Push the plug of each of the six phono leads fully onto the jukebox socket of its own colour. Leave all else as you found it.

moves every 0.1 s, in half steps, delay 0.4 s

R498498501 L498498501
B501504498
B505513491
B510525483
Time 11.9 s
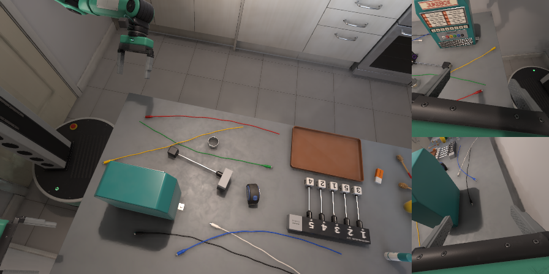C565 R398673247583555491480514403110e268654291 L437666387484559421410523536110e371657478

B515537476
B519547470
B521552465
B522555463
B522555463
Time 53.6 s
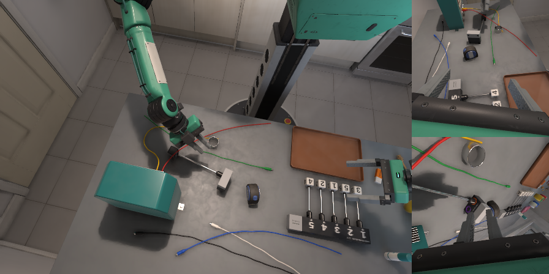C565 R507691326560575473576456548022e445613420 L608666293421559517537523590110e700657359

R575508499485470516500
R575512499485470516500
R577514498486470515500
R578516496485470513500
R575520496485470510500
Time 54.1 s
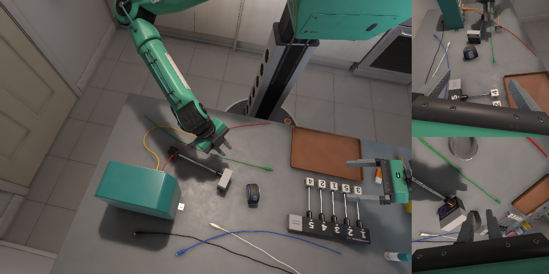C565 R526693325554582482564475572022e450626411 L608666293421559517537523590110e700657359

R571522497485474510500
R563526496488478508500
R553530494491484505500
R540532495493490504500e539536490
R526530496e531528497
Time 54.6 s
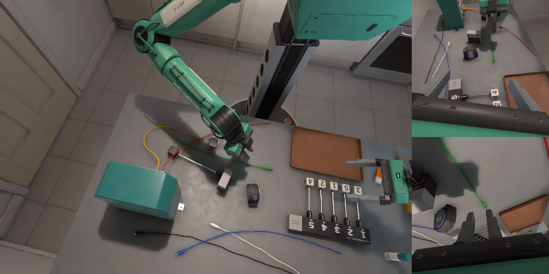C565 R547699324548586484543493590022e462642402 L608666293421559517537523590110e700657359

R516522500
R506508500
hold
hold
hold
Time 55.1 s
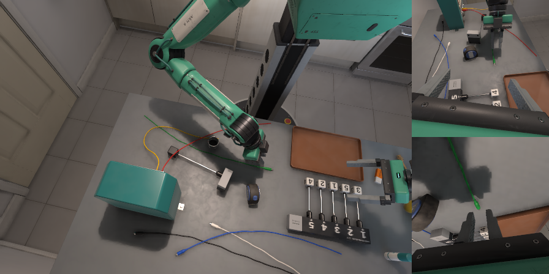C565 R558708322546587484533500594022e471651399 L608666293421559517537523590110e700657359

R511518491500502500503
R521538482
R523542481501504502500
R520536486
R515528493
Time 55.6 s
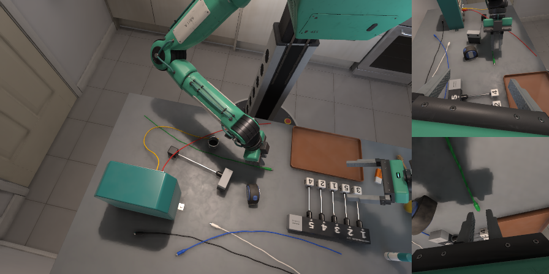C565 R559710321546587483533500594025e472652399 L608666293421559517537523590110e700657359

R510520497
hold
R501502502
hold
hold
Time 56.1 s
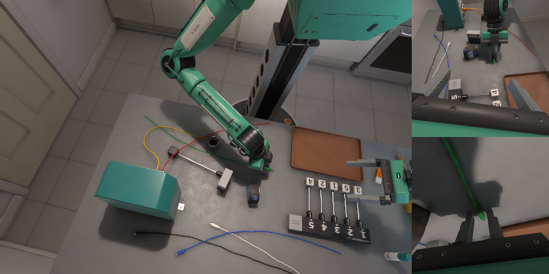C565 R564719317546587483535500594025e479657396 L608666293421559517537523590110e700657359

R501498502
hold
hold
R501500502
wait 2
R500500500500500500475
hold
R501500502
hold
R500488503
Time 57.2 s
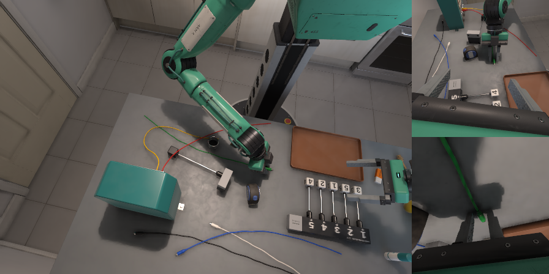C565 R564720317546587483535500594021e479657396 L608666293421559517537523590110e700657359

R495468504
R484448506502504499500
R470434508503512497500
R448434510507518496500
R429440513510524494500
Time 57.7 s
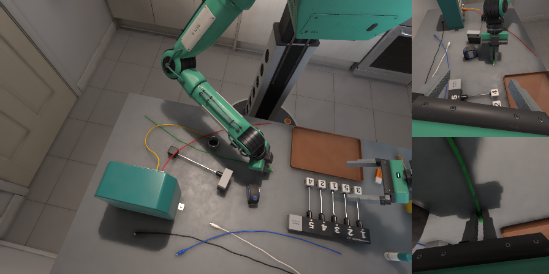C565 R563717317545587483535500594010e478657396 L608666293421559517537523590110e700657359

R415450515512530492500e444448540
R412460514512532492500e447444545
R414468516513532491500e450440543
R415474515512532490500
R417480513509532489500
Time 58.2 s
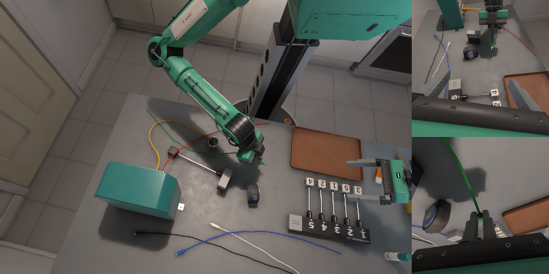C565 R548700320546587481553491585010e465645403 L608666293421559517537523590110e700657359

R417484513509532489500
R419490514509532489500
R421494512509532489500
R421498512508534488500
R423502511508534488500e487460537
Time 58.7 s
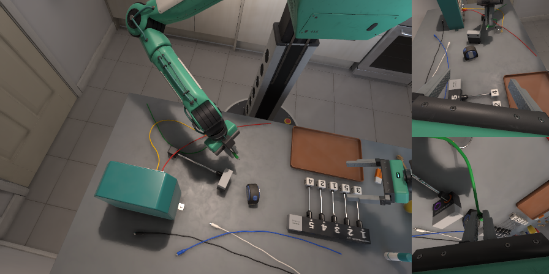C565 R524693324548584475574477563010e451627415 L608666293421559517537523590110e700657359

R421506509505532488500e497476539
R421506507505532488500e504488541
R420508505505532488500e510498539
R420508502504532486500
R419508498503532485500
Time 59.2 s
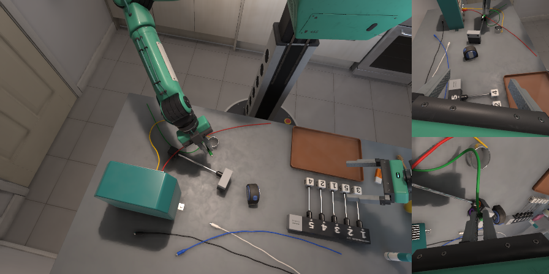C565 R502694326549581466586463535010e446613426 L608666293421559517537523590110e700657359

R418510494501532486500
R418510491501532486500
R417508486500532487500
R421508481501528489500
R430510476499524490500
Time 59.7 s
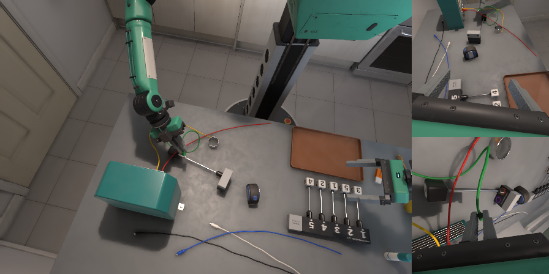C565 R479696325548575454586450507010e451616436 L608666293421559517537523590110e700657359

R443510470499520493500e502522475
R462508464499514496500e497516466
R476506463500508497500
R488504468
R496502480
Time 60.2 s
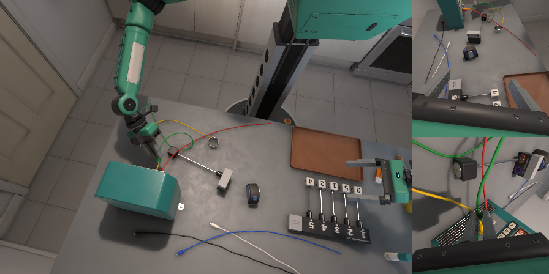C565 R458699319543570443579440486010e454624435 L608666293421559517537523590110e700657359

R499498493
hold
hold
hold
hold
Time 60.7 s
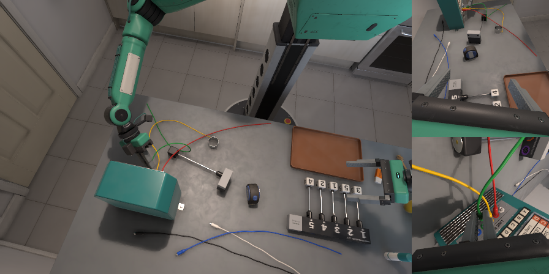C565 R454701312542569441577439483010e454627428 L608666293421559517537523590110e700657359

R502498499488508502500
R502498496477516504500
R502498499477518504500
R500496500483516504500
R502496499490508503500
R502498499
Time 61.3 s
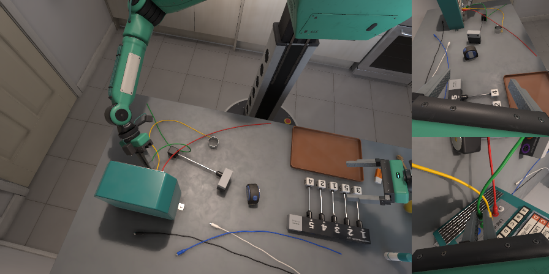C565 R454701311539566436577439484010e458631432 L608667293421559517537523590110e700657359

hold
hold
hold
R503496500
R502496496
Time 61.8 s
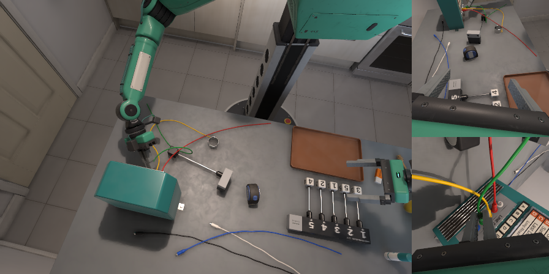C565 R454701311531559426578439484010e462635435 L608666293421559517537523590110e700657359

R500496494
R499498493
R499498490
R499498490
R500496494498502501500
hold
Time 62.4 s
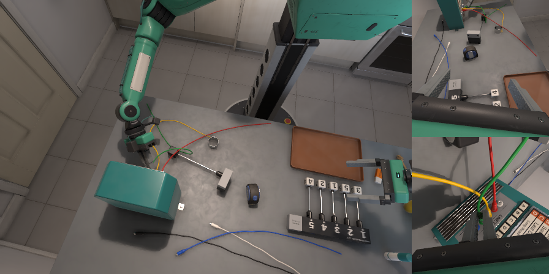C565 R454700309531559426577439484010e462635434 L608666293421559517537523590110e700657359

hold
hold
R500498494497500487500
R501498492494500474500
R501498492491500468500
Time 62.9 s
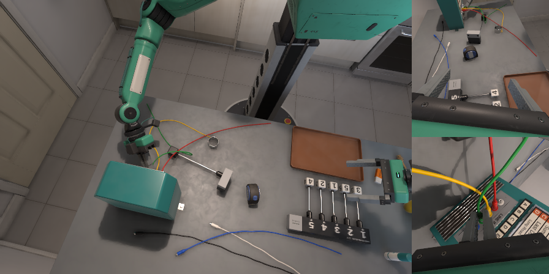C565 R453701308531559426577439483010e461635433 L608666293421559517537523590110e700657359

R502498493491500468500
R501498492492500470500e517528470
R502496490494502468500
R502496490493502467500
R501496489492502472500
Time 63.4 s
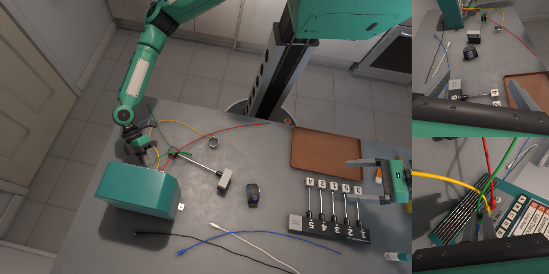C565 R453701307542549423564424487010e467644429 L608666293421559517537523590110e700657359

R501498489499502498500
R501498489505502525500
R500496487507502536500
R498496488506502537500e473468518
R499498490504502539500
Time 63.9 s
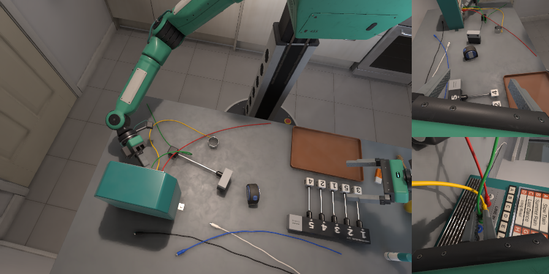C565 R453701307553532421542410492010e470648424 L608666294421559517537523590110e700657359

R499496490505502533500
R501496489500500506500
R501496489492500478500
R501496489489502465500
R502496490490502467500
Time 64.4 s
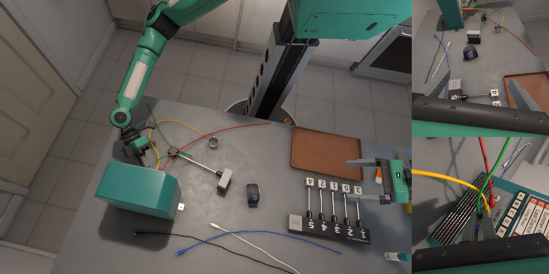C565 R453701306538553424569429485010e463639429 L608666294421559517537523590110e700657359

R503496495494502481500
R503498500
R504498502499502498500
R504498505
hold
